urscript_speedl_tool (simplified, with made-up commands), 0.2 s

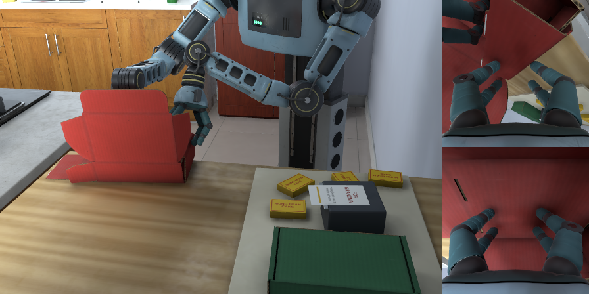R -255 595 1136, -2 98 -20, 100 0 -10, 64, tips 18 -40 131, 19 40 130, -19 40 131, -19 -40 131. L -108 520 1122, -15 85 -51, 87 36 34, 47, tips 19 31 131, 19 -32 131, -19 -31 131, -19 31 131. Base. Camera 616, -2 44 90, 100 3 0

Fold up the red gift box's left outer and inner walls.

right: speedl(in_tool([0.000, 0.000, 0.000, 0.00, 0.00, 0.00]), a=5)
right: rq_move(113)
right: set_thumb([0.005, -0.004, 0.003])
right: set_index([0.000, 0.000, 0.000])
right: set_middle([0.000, 0.000, 0.000])
right: set_ring([0.000, 0.000, 0.000])
left: speedl(in_tool([0.029, -0.014, 0.023, -0.14, 0.00, 0.84]), a=5)
left: rq_move(149)
left: set_thumb([0.000, 0.000, 0.000])
left: set_index([0.000, 0.000, 0.000])
left: set_middle([0.000, 0.000, 0.000])
left: set_ring([0.000, 0.000, 0.000])
set_base([0.000, 0.000, 0.00])
